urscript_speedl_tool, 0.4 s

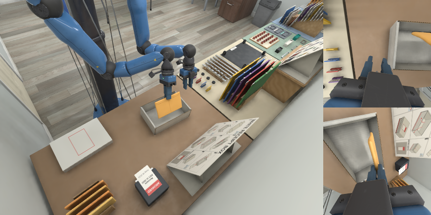R 86 726 598, 9 85 -52, 46 -49 -74, 8. L 221 782 737, 13 95 -28, -90 0 -43, 28. Base. Camera 914, 6 81 58, 100 -7 0

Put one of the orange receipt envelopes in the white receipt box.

speedl(in_tool([0.007, -0.002, 0.022, 0.02, -0.01, -0.01]), a=5) # right
rq_move(255) # right
speedl(in_tool([0.000, 0.000, 0.000, 0.00, 0.00, 0.00]), a=5) # left
rq_move(180) # left
set_base([0.000, 0.000, 0.000])
